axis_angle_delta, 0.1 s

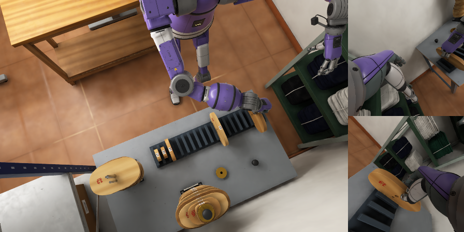R 475 202 108, 26 3 -97, -12 99 0, 12, tips 16 34 124, 23 62 125, 7 61 125, -10 40 62. L 366 428 322, 0 0 -100, -100 0 0, 96, tips 15 12 123, 21 -106 124, 4 -106 125, -13 -107 122. Base. Camera 630 -283 1187, -23 6 -97, 28 96 0

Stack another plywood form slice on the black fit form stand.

right position: 0.1 -0.6 3.8; rotation: -0.71 -0.12 0.69 4.7; gripper: 0.0; thumb: 0.2 2.3 -0.9; index: -0.2 -1.1 -0.4; middle: -0.1 -1.2 -0.6; ring: 0.0 0.0 -0.2
left position: 0.0 0.0 0.0
